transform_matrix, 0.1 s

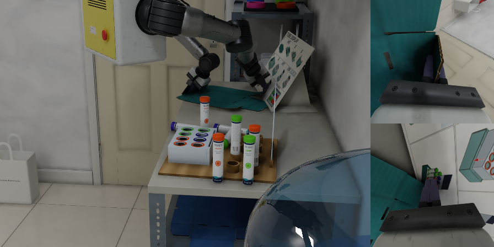R 706 78 919, 66 4 -75, 70 -39 59, 0. L 479 325 882, -18 59 -79, -27 74 61, 3. Base. Camera -741 -1607 1528, 49 80 -34, 85 -52 0
right matrix: 0.270 0.702 0.659 0.706 0.918 -0.394 0.044 0.078 0.291 0.593 -0.751 0.919; gripper: 0.000
left matrix: -0.945 -0.274 -0.179 0.479 -0.326 0.740 0.588 0.325 -0.029 0.614 -0.789 0.882; gripper: 0.003
base: 0.000 0.000 0.000

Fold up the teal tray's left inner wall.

right matrix: 0.271 0.698 0.663 0.714 0.919 -0.393 0.039 0.072 0.288 0.598 -0.748 0.915; gripper: 0.005
left matrix: -0.949 -0.251 -0.191 0.473 -0.315 0.739 0.595 0.333 -0.008 0.625 -0.780 0.879; gripper: 0.000
